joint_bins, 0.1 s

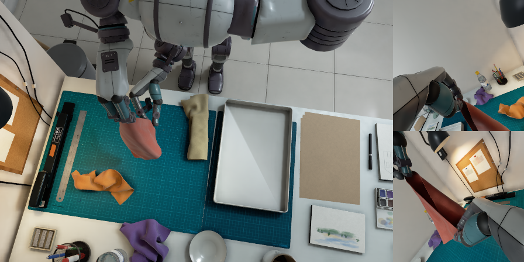R joints 9 5 -23 117 -48 -54 126, 647 -97 159, 86 34 -38, 37 -93 0, 0, tips 21 49 153, 24 69 155, 9 56 78. L joints 103 13 -91 106 33 -105 97, 702 -121 381, 29 15 -95, -93 -20 -31, 0, tips 20 -52 151, 30 -70 153, 6 -67 153. Torso joints 529. Base. Camera 924 78 1038, -29 -3 -96, -14 99 1

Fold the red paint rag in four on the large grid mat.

128 128 128 128 128 128 128 0 128 128 128 128 128 128 128 128 128 128 128 128 128 128 128 128 0 128 128 128 128 128 128 128 128 128 128 128 128 128
